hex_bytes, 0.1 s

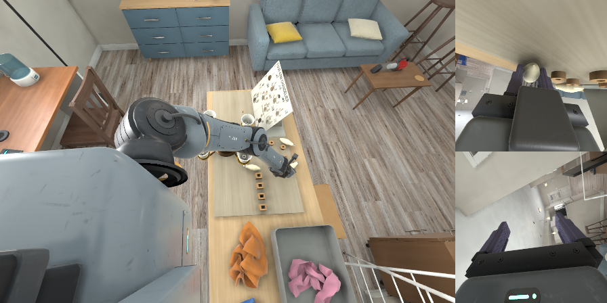R 452 242 -420, 98 -18 3, 16 95 26, 94. L 381 968 374, 54 76 36, -56 0 83, 34. Base. Head 85 63. Camera 1802, 0 89 45, 100 0 0

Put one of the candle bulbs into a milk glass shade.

8008008008008008000007808097717F67FF7F4AE4800800800800800
